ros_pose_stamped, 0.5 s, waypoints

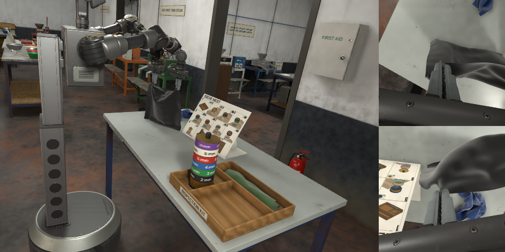R 635 10 285, 0 0 -100, -48 88 0, 2. L 535 190 285, -1 0 -100, 48 -88 0, 3. Base. Camera -119 -1567 654, 46 82 -34, 89 -45 12
right_pose: {position: {x: 0.6348, y: 0.0100, z: 0.2847}, orientation: {x: -0.250, y: 0.968, z: 0.001, w: 0.000}}
right_gripper: {position: 0.0025}
left_pose: {position: {x: 0.5354, y: 0.1903, z: 0.2846}, orientation: {x: -0.969, y: -0.248, z: 0.004, w: 0.001}}
left_gripper: {position: 0.0025}
base: {forward: 0.0000, left: 0.0000, turn_left: 0.000}

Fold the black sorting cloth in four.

right_pose: {position: {x: 0.6067, y: -0.0055, z: 0.2469}, orientation: {x: -0.250, y: 0.968, z: 0.001, w: 0.002}}
right_gripper: {position: 0.0000}
left_pose: {position: {x: 0.5066, y: 0.1739, z: 0.2472}, orientation: {x: -0.969, y: -0.248, z: 0.002, w: 0.001}}
left_gripper: {position: 0.0000}
